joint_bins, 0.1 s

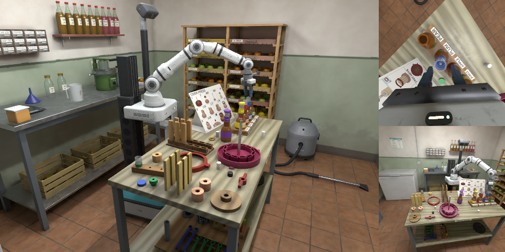R joints -18 45 68 5 60 148, 715 226 228, 9 11 -99, 74 -67 -1, 45. Torso joints 518. Base. Camera 901 -1567 647, -32 88 -35, 94 34 0

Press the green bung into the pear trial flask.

134 120 140 129 123 126 120 128 128 128 128
